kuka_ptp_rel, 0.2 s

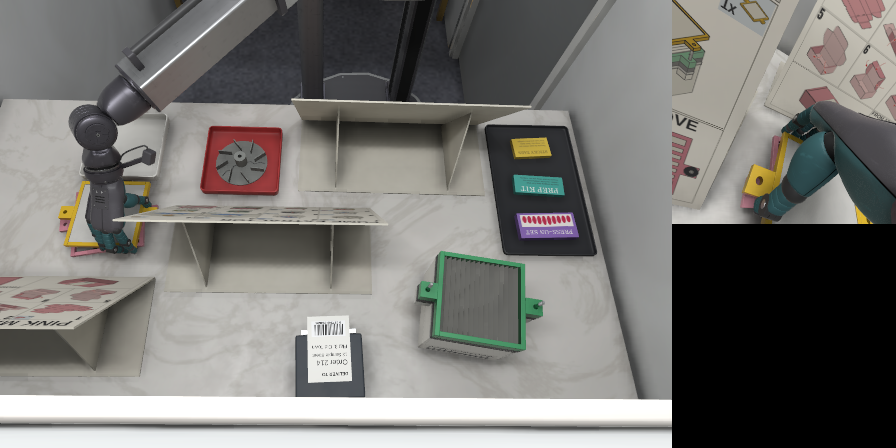R joints 48 80 279 28 -57 -42, 662 -537 32, -2 13 -99, 97 -24 -5, 86, tips 15 -10 121, 21 91 122, 3 93 122, -13 95 119, -28 101 99. Torso joints 704. Base. Camera 1035 -163 902, -40 4 -92, 4 100 3

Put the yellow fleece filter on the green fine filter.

PTP_REL {A1 0.00, A2 0.20, A3 -1.5, A4 -0.22, A5 0.13, A6 -0.05}
GRIP(71.1)
SET_thumb({thumb_x -1.1, thumb_y 0.6, thumb_z -1.0})
SET_index({index_x 0.0, index_y -1.2, index_z 0.0})
SET_ring({ring_x 0.9, ring_y -1.0, ring_z 1.2})
